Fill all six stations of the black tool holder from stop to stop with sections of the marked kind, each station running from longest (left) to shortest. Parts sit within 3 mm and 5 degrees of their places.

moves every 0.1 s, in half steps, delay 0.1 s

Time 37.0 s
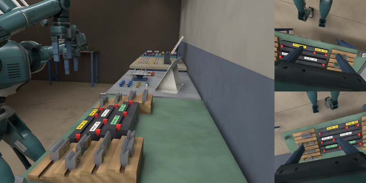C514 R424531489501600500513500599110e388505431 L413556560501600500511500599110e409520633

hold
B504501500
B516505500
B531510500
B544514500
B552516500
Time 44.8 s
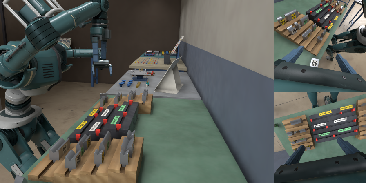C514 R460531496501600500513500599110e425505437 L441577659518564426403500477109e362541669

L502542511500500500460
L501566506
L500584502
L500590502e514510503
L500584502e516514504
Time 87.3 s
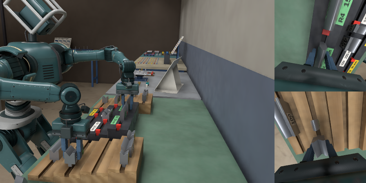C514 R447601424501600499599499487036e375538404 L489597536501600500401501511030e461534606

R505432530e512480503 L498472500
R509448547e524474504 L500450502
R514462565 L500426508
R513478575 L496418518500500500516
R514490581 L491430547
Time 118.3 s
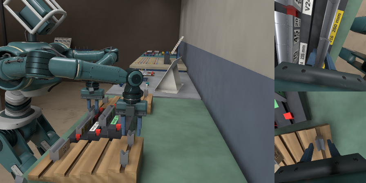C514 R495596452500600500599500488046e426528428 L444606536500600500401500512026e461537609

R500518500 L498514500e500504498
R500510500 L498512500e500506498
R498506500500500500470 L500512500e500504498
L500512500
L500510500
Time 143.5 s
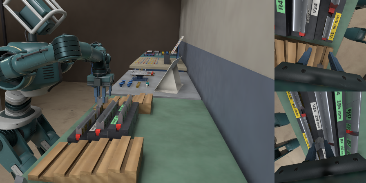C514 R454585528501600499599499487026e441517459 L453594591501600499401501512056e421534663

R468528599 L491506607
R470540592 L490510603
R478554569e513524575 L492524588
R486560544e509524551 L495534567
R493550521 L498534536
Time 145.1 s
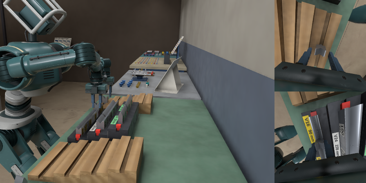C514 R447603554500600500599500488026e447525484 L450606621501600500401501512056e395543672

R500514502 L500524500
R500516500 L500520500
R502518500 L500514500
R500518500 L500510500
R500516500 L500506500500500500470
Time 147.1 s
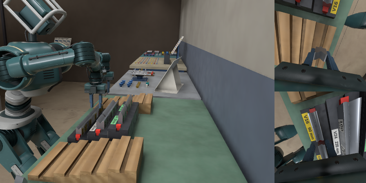C514 R446600548500600500598500482036e446523476 L451594607502600500401502511036e407538669

R481492395500528500500 L509486410e596460457
R478500390500532500500 L507490409
R479502388500534500500 L507488409
R480502391498534501500 L507490409
R482502393498536501500e449490402 L507490409
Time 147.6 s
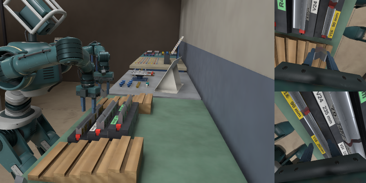C514 R440599519501600501589500455048e438519449 L453591583502600500401502511036e432529656

R481502395498538501500e440494404 L507490409
R482502399500536500500e432500406 L507490409
R482502401500536500500e423508408 L506490411
R484502404498536500500e417510415 L508490412
R483502406498538501500e412516422 L507490409
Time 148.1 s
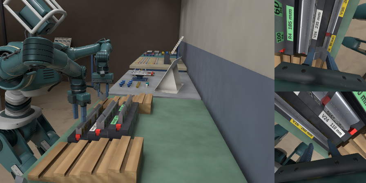C514 R436600495501600501572500430048e424519429 L454589561501600499401501511036e447525639

R485502408498536501500e406522427 L507490409
R485502408498536500500e400530436 L506488411
R483502408498536500500e392546442 L506490411
R483500408500538500500e382556450 L507490409
R483502408500536502500 L509490410
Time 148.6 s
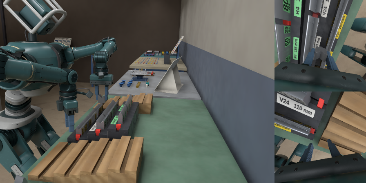C514 R431600469500600501541501409048e390530407 L456587534501600499401501511036e458522610

R485502406498536501500 L508488412
R485500404498538500500 L506490411
R484500404498536500500 L506490411
R482502401498536501500 L507490409
R482502399498536501500 L508490412
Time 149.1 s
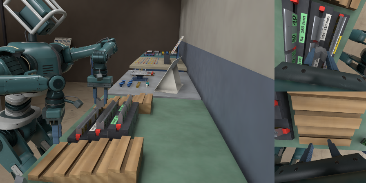C514 R426601444500600501509501400048e363544404 L458584511501600499401501511036e459522587

R481502395498538500500 L509490410
R482502393498536500500e441534517 L506492411
R481502389498536500500e453530518 L506498413
R483502389500534500500e459524515 L508514424
R482500391500530500500e477516511 L508528440
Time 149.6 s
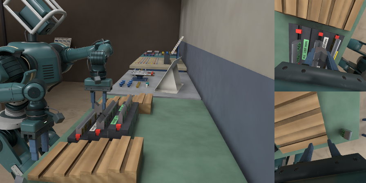C514 R421602418500600501479501402048e349551408 L459584490500600499401500511036e455524568

R484500404498524501500e484510507 L504540466
R487500417498520501500 L503544486
R491500440498514500500 L502536499500500500500
R494500464498508500500 L500522500
R498500483 L500510502
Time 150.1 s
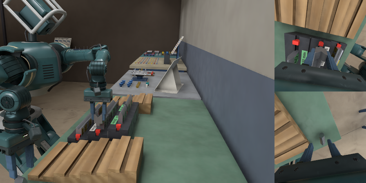C514 R417602397500600501461501408048e345553409 L460593483500600499401501511036e452530559

hold
hold
hold
hold
R500508502500502500500 L501500504502500500500
R498518501500504500500 L503504507
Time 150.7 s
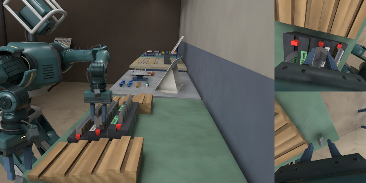C514 R417602396500600500460500408048e344553409 L460594484500600499401501511036e452531559

R498530500 L502508509502500500500
R500536500499502498500 L501508506502500500500
R500538500e500506502 L499510504
R498540501500502500500e500508502 L500514502
R500532500 L500518502
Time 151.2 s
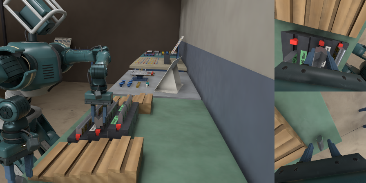C514 R417610396500600500458500409048e344553410 L460597485500600501401500511036e453532559

R500524500 L502518500
R500514500 L502516500
R500506500500500500460 L500514500
R500502500500500500460 L500514502
R500502500500500500460 L500512502
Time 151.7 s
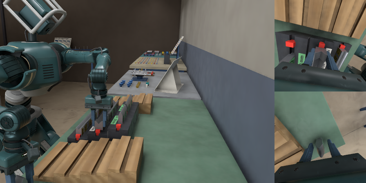C514 R417615396500600500458500409043e344554410 L460601485500600501401500511036e453535559

R500500500500500500465 L500506502
hold
hold
hold
hold
R503486503500498500500 L500502500502500500515
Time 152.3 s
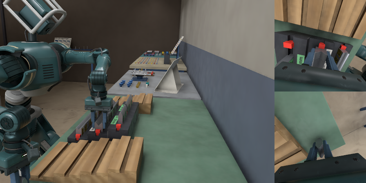C514 R417615396500600500458500409020e344553410 L460603485500600500401500511036e453535559

R508470510500496500500 L500500500502500500510
R522452530500488500500
R535444551500478500500 L500496500
R547452564500470500500 L500494500
R551468570500464500500e551480483 L500490502
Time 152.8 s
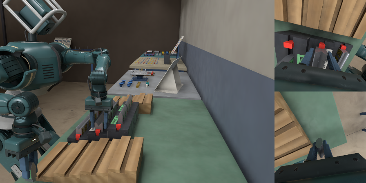C514 R424605405500600500472500404020e349550407 L460602485500600501401500511046e453535559

R550478569500462500500 L500474502
R547480564500462500500 L501458506
R542484559502464500500 L503452530
R542486559502462499500 L507456559
R540484557500462500500 L509470582e527466586
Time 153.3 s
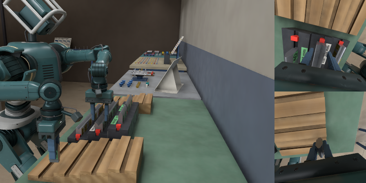C514 R436600422500600500506500400020e364543404 L461593491500600501401500512046e455529566

R541484555500462500500 L510484597e525472594
R539484554500462500500 L513490604500500500500
R537486552500464498500 L513492604
R537484552500464498500 L512492606
R537486552500462500500e559466510 L512494606
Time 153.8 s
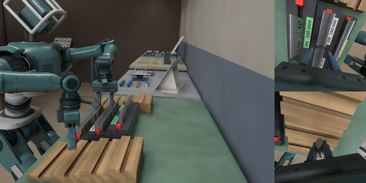C514 R446596436500600499539499408020e379535404 L464589518501600500401501512046e460524592

R537486552500462500500e562462515 L513494604
R538484550500464500500 L515494604500500502500
R537484552500464500500 L514494606
R537486552500462500500 L512494606500500500500
R539486554500462500500 L512494606
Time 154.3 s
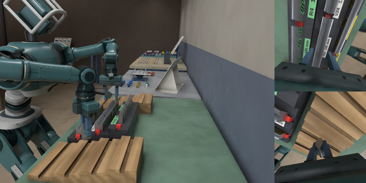C514 R457593449500600499568499427020e395527409 L468588545501600499401501512046e456523620

R539486554502462500500 L511492603
R540484557502462499500 L512492606e452502591
R541484555500464498500 L513492604500500500500e447504584
R542482557500462500500 L513492604e442506583
R543482561500462500500 L513494604
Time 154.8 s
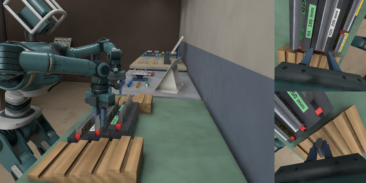C514 R467589464500600499589500454020e410522417 L472586573502600499401502512046e443525643

R548482567500462500500 L512494606
R550484569500464500500 L511494601
R550490567500468500500e559488557 L510494589500500500500
R545500562500472498500e551494553 L510494572
R530512540500482498500e533502534 L507496551
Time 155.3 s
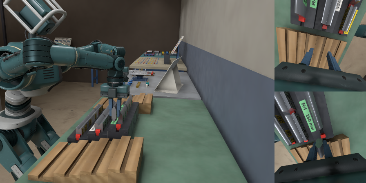C514 R480587481500600499599500484020e426520431 L475584598502600499401502512046e428529658

R514516518500492498500 L503498531
R503512503 L501498515
hold
hold
R500498500
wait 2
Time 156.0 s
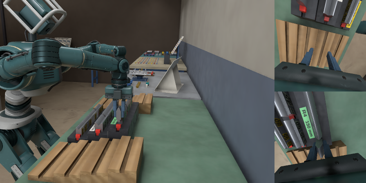C514 R482589484501600499599499488020e429521433 L475584602502600500401502511046e426530660

R501502504
R502504509500500502500
R502506509
R501508506
R499510504
R500514502
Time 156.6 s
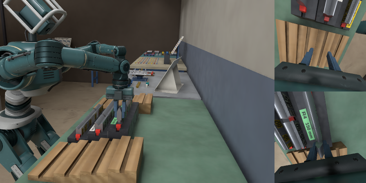C514 R482591485500600499599500488020e430521435 L475584602502600500401502511046e426530660

R500516502
R500518502
R500516502
R500516502
R500514502
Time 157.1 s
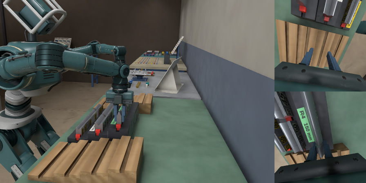C514 R482595485500600499599500487020e431524435 L475584602502600500401502511046e426530660

R500510502
R500506502
hold
hold
R500502502500500500515
R500500502500500500510
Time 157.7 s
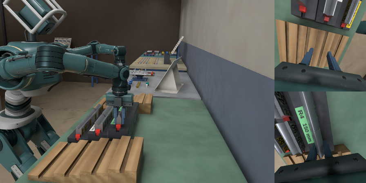C514 R482597485500600499599500487020e431525435 L475584602502600500401502511046e426530660

hold
R500496498
R500494498
R500490498
R498476500
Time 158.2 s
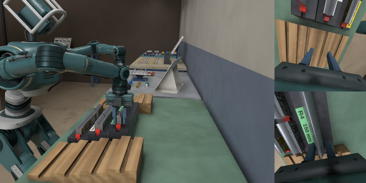C514 R482597485500600499599500487030e431524435 L475584602502600500401502511046e426530660

R496456499
R491432494
R485414486500500500520
R471412475e462460477
R457420463e452464468
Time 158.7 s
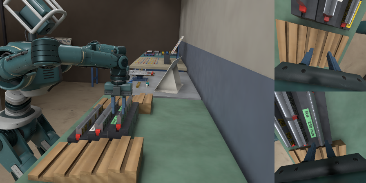C514 R480583484501600500599499487030e427519432 L475584602502600500401502511046e426530660

R443438452e441478455
R433458445e432490447
R426472439e425504441
R424482439e423514445
R433488445
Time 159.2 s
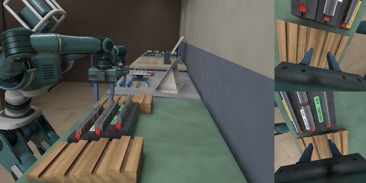C514 R463568470501600500599499487050e407515417 L475584602502600499401502511046e426530660

R446492457
R464494471
R478498480
R488498491
R497500497
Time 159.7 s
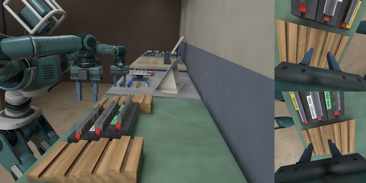C514 R452566461501600500599499488050e397519412 L475584602502600499401502511046e426530660

hold
hold
hold
hold
hold
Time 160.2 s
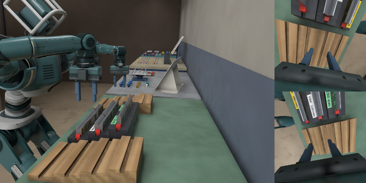C514 R452566461500600500599499488050e397519412 L475584602502600500401502511046e426530660

hold
hold
hold
hold
hold
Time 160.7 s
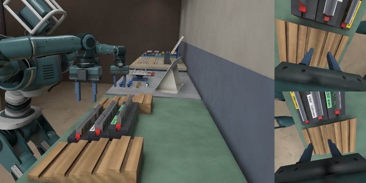C514 R452566461500600500599500488050e397519412 L475584602502600500401502511046e426530660

done
